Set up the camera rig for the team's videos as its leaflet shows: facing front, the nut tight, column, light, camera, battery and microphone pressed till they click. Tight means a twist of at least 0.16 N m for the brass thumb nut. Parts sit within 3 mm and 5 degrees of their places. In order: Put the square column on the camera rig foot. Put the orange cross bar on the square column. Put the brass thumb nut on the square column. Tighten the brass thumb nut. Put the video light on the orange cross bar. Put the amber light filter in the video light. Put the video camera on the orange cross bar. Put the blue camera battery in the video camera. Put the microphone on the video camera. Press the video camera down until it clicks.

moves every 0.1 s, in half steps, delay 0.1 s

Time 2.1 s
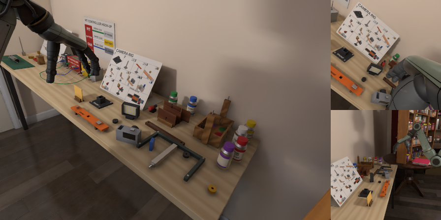C530 R427558396500600500559500581115t519487648i527625649m505626650r484626645e369569343

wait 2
Ri501500500m501500500r500488501
Ri502500500m502500500r500451492
Ri503500500m502500500r502430465
Rm502500500r503442438
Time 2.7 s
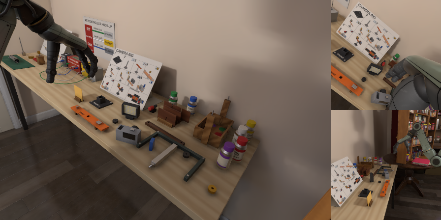C530 R427558396500600500559500581115t519487648i529625649m507626650r483590642e369569343

Rr503474446
hold
Rr500500492
Ri500499500
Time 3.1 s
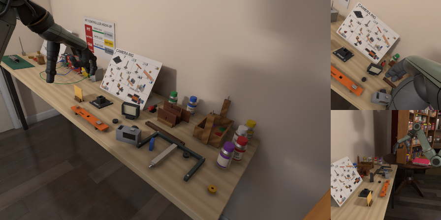C530 R427558396500600500559500581115t519487647i530625649m508626650r486548581e369569343

Rt500504501i500494501m500496500
R500500500503500497500t500507501i500491501m500493500
Rt500509501i500489500m500490500
R499500498503500497500t500510500i500490500m500490500
R499500498503502497500t500510500i500490500m500489500
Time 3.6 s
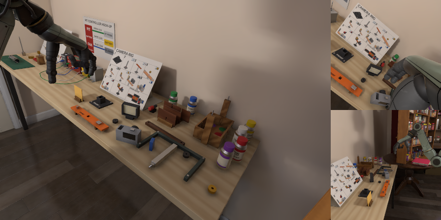C530 R427558396501600501559498581103t520494649i530615650m508619650r486548580e368570343

Rt500511500i500490500m500489500
Rt500511500i500489500m500489500
Rt500511500i500489500m500490500
Rt500511500i500490500m500490500
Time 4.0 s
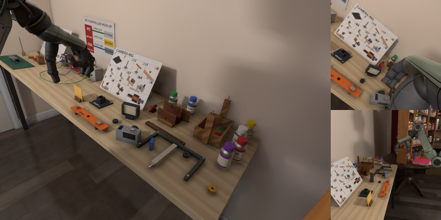C530 R427558396502600503559497580076t520508649i530601650m508604650r486548580e367570342

Rt500510500i500490500m500489500 B500500498
Rt500510500i500495500m500490500 B500500492
Rt500502500i500496500m500495500 B500500483
Rt500502500m500497500 B500500475
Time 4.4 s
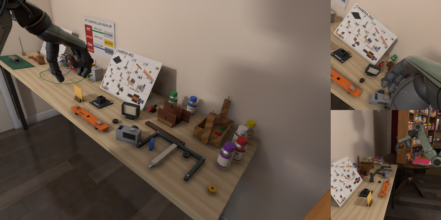C530 R428558395502600502560497580050t520521649i530589650m508591650r486548580e367570342

Rt500499500m500499500r500500499 B500500467
R501498499t500509499i500495499m500495499r500500498 B500500460
Rt500501500i501500500m500499500r500500499 B500500454
R501500499t500503500i500499500m500499500 B500500448
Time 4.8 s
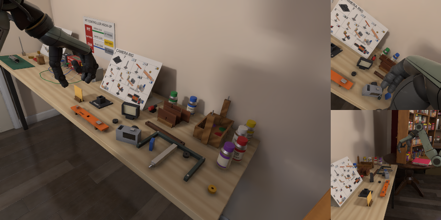C530 R437558383503600502567497574044t520523649i530586650m508587650r486548579e371570336

Rt500498500i500503500m500502500r500500501 B500500443
B500500439
B500500437
B500500435
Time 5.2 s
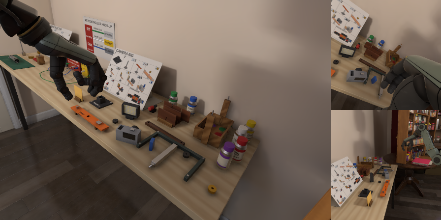C530 R449558361503600502579497561044t520525648i530587650m508587649r487548580e376570326

B500500434
B500500435
B500500436
B500500438
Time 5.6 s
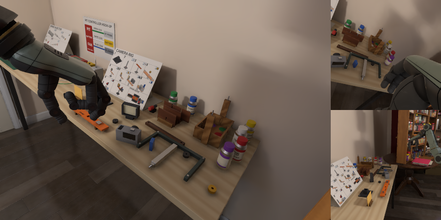C530 R458558333503600501590497544045t520524648i530588650m508588649r486548580e379570313

B500500441
B500500446
B500500451
B500500457
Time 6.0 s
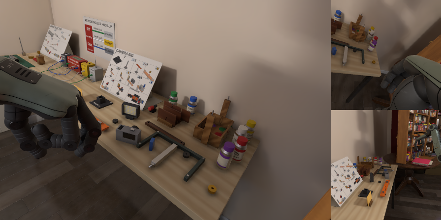C530 R461558307503600501596497527045t520524648i530588650m508588649r486548580e380570301

B500500464
B500500471
R500500502 B500500480
B500500488
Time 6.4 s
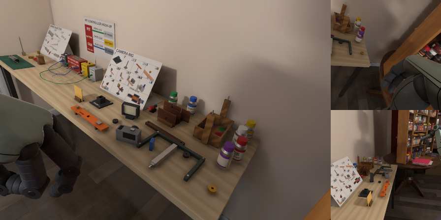C530 R460558290503600500599497516045t520524648i530588650m508588649r486548580e380570294

R500500504
B506500499
B515500500
B525500500
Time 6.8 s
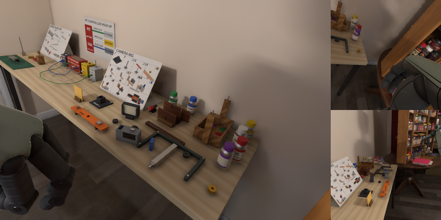C530 R460558287504600500599496514045t520524648i530588650m508588649r486548580e380570292

B534500501
B542500501
B549500500
B554500500
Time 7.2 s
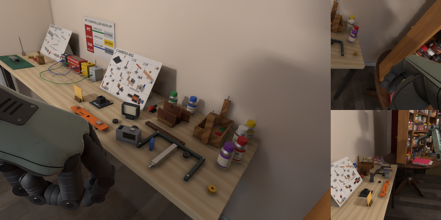C530 R475558289504600500599496514045t520524648i530588650m508588649r486548580e394570295

B557500500
B559500500
B559500500
B557500500
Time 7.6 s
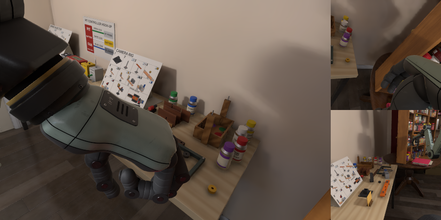C530 R496558293503600500599497514045t520524648i530588650m508588649r486548580e419570298

B554500499
B549500499
B542500500
B534500500
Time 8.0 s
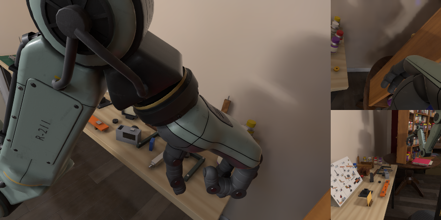C530 R523558296503600500599497514045t520524648i530588650m508588649r486548580e442570302

B525500500
B515500500
hold
hold
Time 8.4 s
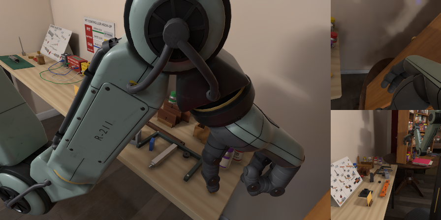C530 R534558298503600500599497514045t520524648i530588650m508588649r486548580e454570304

hold
hold
hold
hold
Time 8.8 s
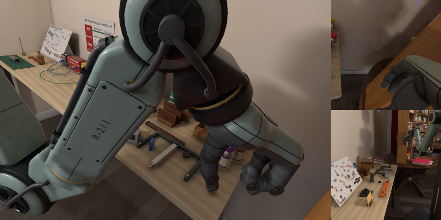C530 R534558298503600500599497514045t520524648i530588650m508588649r486548580e453570304

hold
hold
E509498
E532494
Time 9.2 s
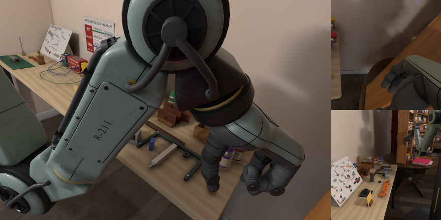C530 R534558298503600500599497514045t520524648i530588650m508588649r486548580e453570304

E564488
E597482
E622477
E636474
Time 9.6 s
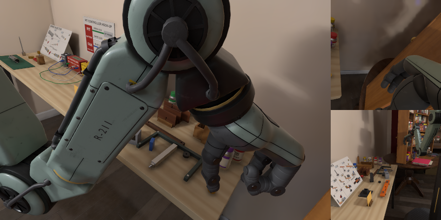C530 R534558298503600500599497514045t520524648i530588650m508588649r486548580e453570304

E636474
E622476
E596481
E561488
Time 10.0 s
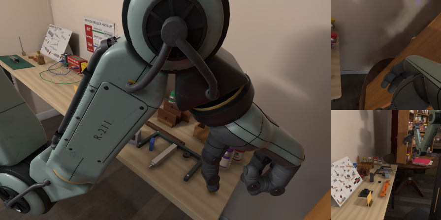C530 R534558298503600500599497514045t520524648i530588650m508588649r486548580e453570304

hold
hold
hold
hold
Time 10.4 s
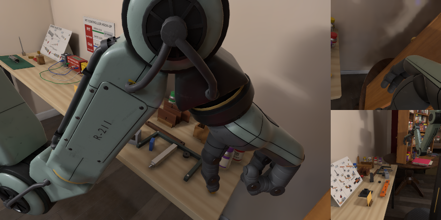C530 R534558298503600500599497514045t520524648i530588650m508588649r486548580e453570304

hold
hold
R501506515502504504500
R504516532506508506500
R507528558509514509500
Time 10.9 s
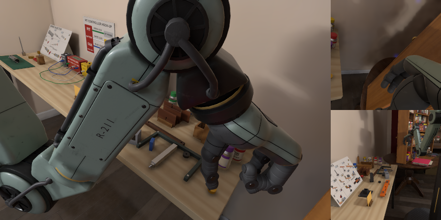C530 R534559300502600501599498512045t520524648i530588650m508588649r486548580e454570304

R507540583511520512500
R504548600510526515500
R499552607510528515500
R493554609509528513500
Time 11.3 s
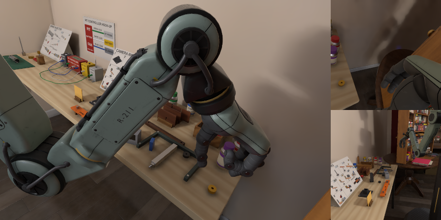C530 R535568319493599510600508495045t520524648i530588650m508588649r486548580e451572313

R486556608507528512500
R478558606503530510500
R471558605501530506500
R462560602499528503500
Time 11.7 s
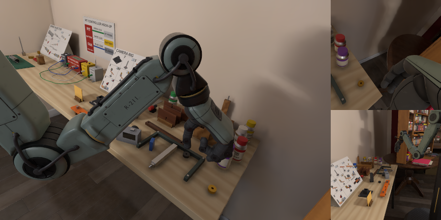C530 R532579340487598516596516476045t520524648i530588650m508588649r486548580e445575323

R458560598498528501500
R451564593496528497500
R444566590493526492500
R440568585494524485500
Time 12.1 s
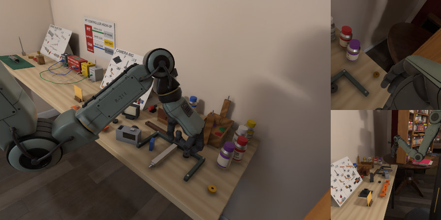C530 R521595365491598515587515453045t520524648i530588650m508588649r486548580e434577330

R437568577495522482500
R447566561496518484500
R460560544500512487500
R479546528501506493500
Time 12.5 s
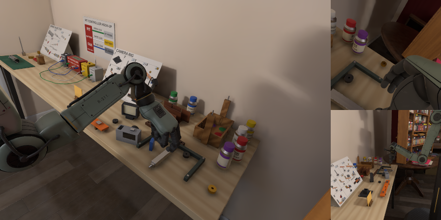C530 R509609380506599511580502440045t520524648i530588650m508588649r486548580e422580331

R492530511501502497500
R499512503
hold
hold
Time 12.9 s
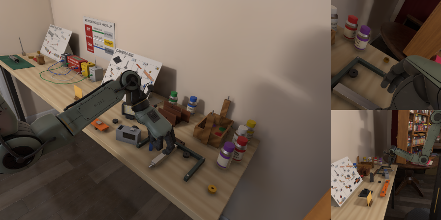C530 R508615382509599511579500438045t520524648i530588650m508588649r486548580e420580330

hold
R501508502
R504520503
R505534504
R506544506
